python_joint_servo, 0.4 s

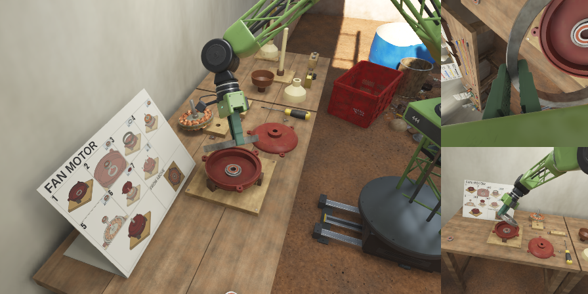R joints 4 46 82 45 66 -31, 968 87 184, -3 65 -76, 3 -76 -65, 13. Torso joints 580. Base. Camera 1189 687 728, -20 -73 -65, -96 27 0
arm.servo_j([0.077, 0.794, 1.432, 0.786, 1.158, -0.540])
arm.gripper.move(0.013)
torso.move(0.580)
base.move(0.000, 0.000, 0.000)

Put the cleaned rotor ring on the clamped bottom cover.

arm.servo_j([0.083, 0.793, 1.453, 0.775, 1.145, -0.555])
arm.gripper.move(0.000)
